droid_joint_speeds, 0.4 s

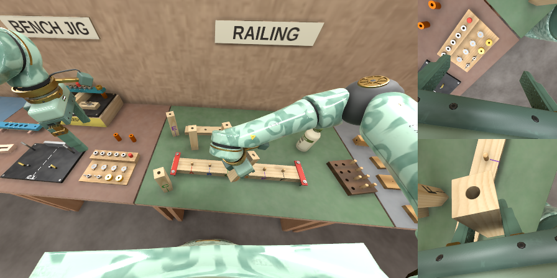R joints 92 19 -113 116 -148 117 130, 370 -134 944, 16 -41 -90, -93 -37 0, 35. L joints 78 69 -61 114 140 -133 26, 406 352 1105, -1 0 -100, -92 -40 1, 110. Torso joints 386. Base. Head -1 52. Camera 126 -1 1417, 62 -1 -78, -2 -100 0

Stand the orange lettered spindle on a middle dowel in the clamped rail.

[0.09, -0.21, -0.11, -0.23, 0.06, 0.31, 0.08, 0.78, 0.00, 0.00, 0.00, 0.00, 0.00, 0.00, 0.00, 0.00, 0.000, 0.000, 0.000, 0.000, 0.00, 0.00]
